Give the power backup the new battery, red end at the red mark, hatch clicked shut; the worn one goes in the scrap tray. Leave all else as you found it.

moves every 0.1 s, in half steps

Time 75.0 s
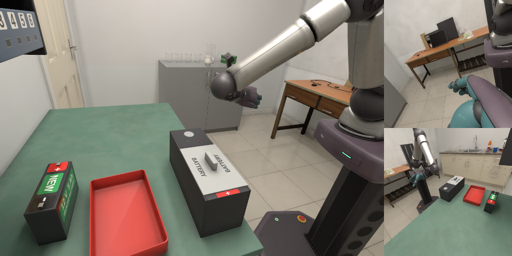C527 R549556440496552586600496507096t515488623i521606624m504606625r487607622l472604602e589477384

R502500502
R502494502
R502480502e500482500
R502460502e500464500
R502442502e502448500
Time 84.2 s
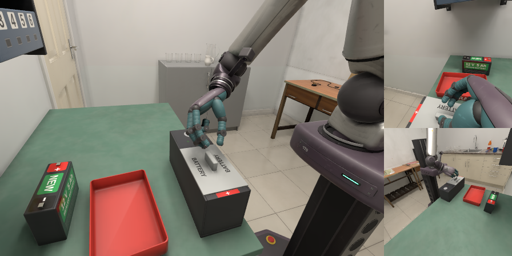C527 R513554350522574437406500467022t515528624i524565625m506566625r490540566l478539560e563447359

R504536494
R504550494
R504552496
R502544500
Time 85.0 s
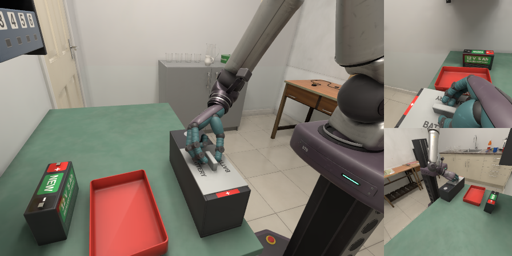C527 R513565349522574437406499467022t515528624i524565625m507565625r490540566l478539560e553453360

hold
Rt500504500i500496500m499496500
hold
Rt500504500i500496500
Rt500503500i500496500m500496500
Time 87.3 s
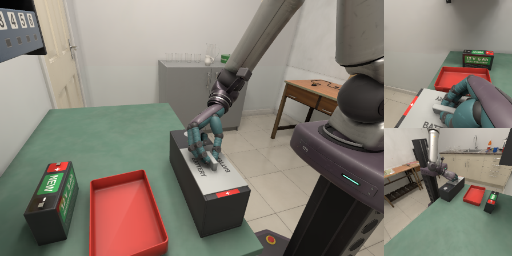C527 R513565349522574437406500467005t515536623i522557625m507557626r490540562l479539556e553453360

R502460502t507541475r500500497
R496446506t507541475m498475484r500500497l501501498
R479444521t506540476i496479489m498478486l501501498
R451450543t505534483i497483492m498481489r500501497l500501498
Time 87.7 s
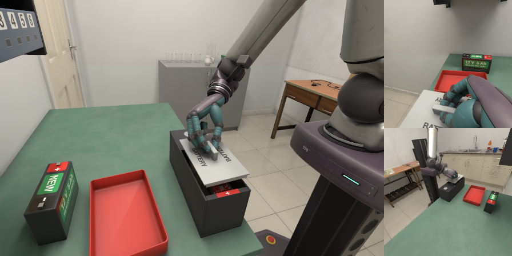C527 R511557351522575437406500467005t515536623i524556625m506556626r490540559l479540553e559449359

R426454565t505535482i496482492m498480489l500500498
R409460580t506539478i495480490m498478487l500501498
R400468589t507542474i496477489m497476485r499501499
R396476593t506542474i498476488l500501499
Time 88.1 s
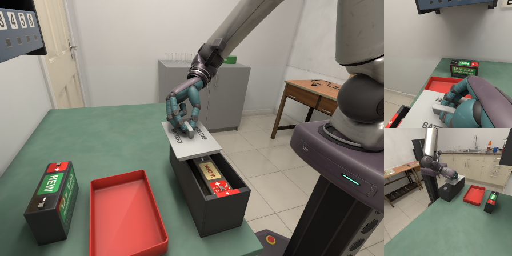C527 R496551363523574437406500466005t515536623i523557625m506556626r490541557l479541551e554452362

R394488593r499501499
R394498593r500502499
R396512593
R398526591
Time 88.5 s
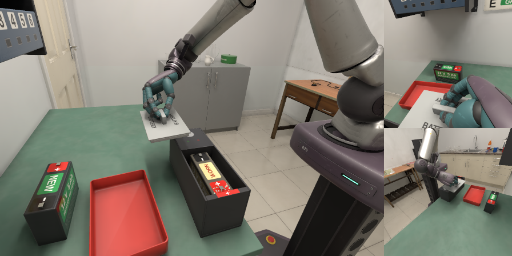C527 R478551378523574437406501466005t515536623i523557625m506556626r490543556l478542551e541462369

R401546587
R407564580
R418584571
R434602560
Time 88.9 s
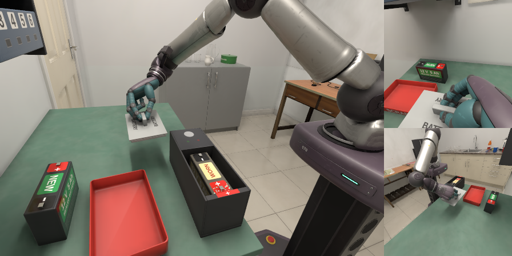C527 R463562392523574437406501466005t515536623i523557625m506556626r490543556l478542551e529479379

R449618547
R464630532
R477626522
R489610511
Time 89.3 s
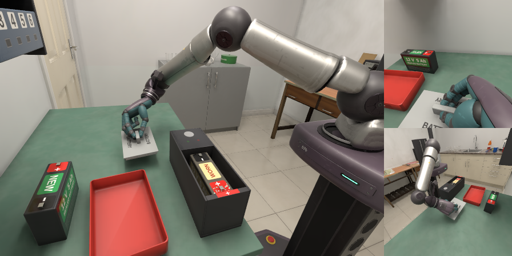C527 R457582397523574437406501466005t515536623i523557625m506556626r490543556l478542551e522497387

R498586504
R502560500
R502538500
hold
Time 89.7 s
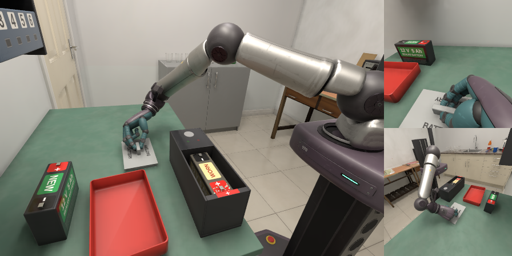C527 R456592398522574437406500467005t515536623i523556625m506556626r490543556l478542551e520506390

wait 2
Rt504533484i497483492m498482490
R504506500t501512496i499494498m499494497
R504504500t500499500i499501500m499501500
R504498498t499497500i499503500m499503500
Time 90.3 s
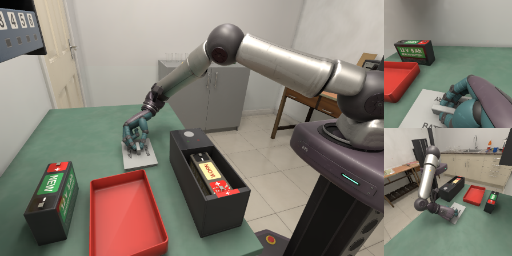C527 R456592398522574437406500467007t515534624i524556625m507556626r490543556l478542551e520506390

R504486500t500496499i500505500m500505500
R504466500t500489500i501515500m500516500r500498504l500500503
R504440500t500489500i500512500m499516499r500499503l500499503
R504422498t500494501i500508500m499509500r500498507l501498506
